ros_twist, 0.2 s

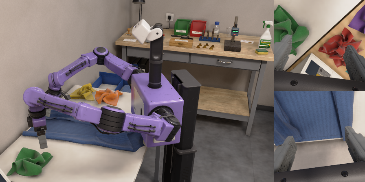R 566 -289 284, 23 -14 -96, 44 90 -2, 88. L 588 126 387, -3 -3 -100, -8 100 -3, 94. Base. Camera 460 1226 1159, -22 -86 -46, -97 24 2

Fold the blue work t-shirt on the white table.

right_twist: {linear: {x: 0.186, y: 0.035, z: -0.112}, angular: {x: -0.15, y: -0.30, z: -0.12}}
right_gripper: {position: 0.088}
left_twist: {linear: {x: 0.000, y: 0.000, z: 0.000}, angular: {x: 0.00, y: 0.00, z: 0.00}}
left_gripper: {position: 0.094}
cmd_vel: {linear: {x: 0.000, y: 0.000}, angular: {z: 0.00}}
